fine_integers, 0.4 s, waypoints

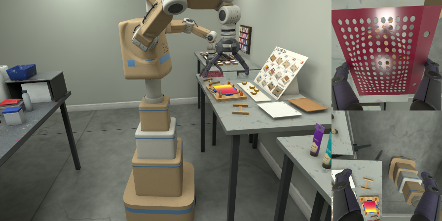R 393 -429 1129, -1 0 -100, -99 -12 1, 126, tips 0 -87 138, 0 87 138. L 403 490 871, 0 0 -100, -99 -12 0, 126, tips 0 88 137, 0 -89 137. Base. Camera 251 -1444 1412, -11 91 -40, 99 10 -6
39310,-42940,112929,23444,-20808,-49,12610,0,-8728,13768,0,8719,13818,40272,49039,87074,-23459,20851,29,12610,0,8834,13697,0,-8868,13654,0,0,0

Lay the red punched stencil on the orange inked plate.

39307,-42947,112925,23450,-20813,-47,12610,0,-8789,13786,0,8742,13806,41078,47259,92505,-21382,23029,-24,12610,0,6234,14798,0,-4465,14957,-1,1,1
